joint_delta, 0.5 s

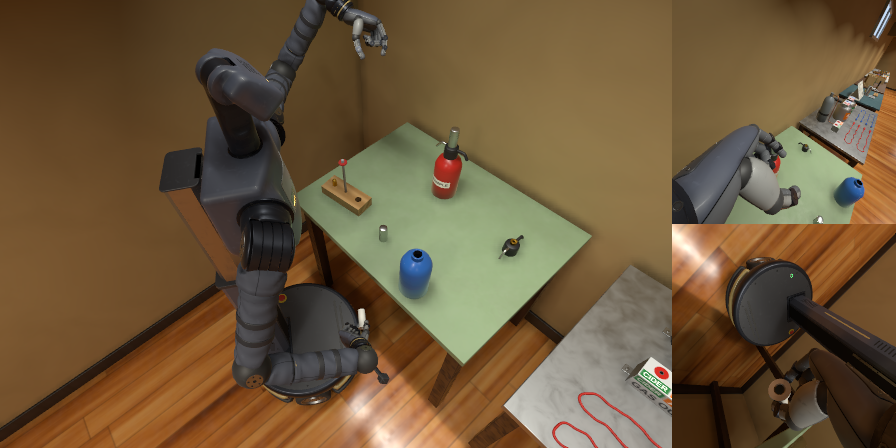R joints -25 27 -3 94 73 -76 138, 257 -198 714, 46 80 -38, -75 13 -64, 9, tips 15 30 124, 15 64 125, 7 45 62, -10 43 56, -22 42 51. L joints 35 73 18 107 109 -91 45, 419 353 1340, 0 -71 -70, -100 0 -1, 29, tips 15 -16 124, 15 -76 126, 7 -44 74, -10 -40 66, -21 -39 59. Torso joints 778. Base. Camera 205 -698 1933, 2 61 -79, 98 -15 -9

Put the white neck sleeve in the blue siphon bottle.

R524552502578502486381491t502510497i502489497m500500500r500500500l501500500 L501500499500500500500499t500500500i500500499m500500500r500500500l501501500 B500500500
